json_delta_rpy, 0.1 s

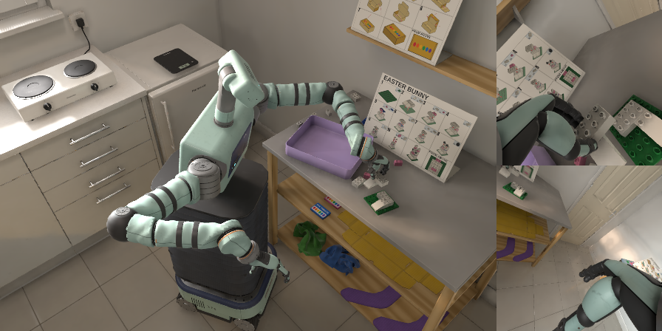R 379 -420 212, 0 0 -100, 99 17 0, 81, tips 13 -10 103, 18 89 104, 3 90 105. L 606 198 96, 0 1 -100, -71 -71 0, 26, tips 15 -19 104, 17 -57 105, 4 -56 105. Base. Camera 611 -1044 1298, -29 66 -70, 93 36 -5

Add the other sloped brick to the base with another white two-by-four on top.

{"right": {"position": {"x": -0.1, "y": -0.5, "z": -0.2}}, "left": {"position": {"x": 7.2, "y": -14.0, "z": -6.7}, "rotation": {"roll": 0.1, "pitch": 0.0, "yaw": -0.8}, "grip": 0.14}}
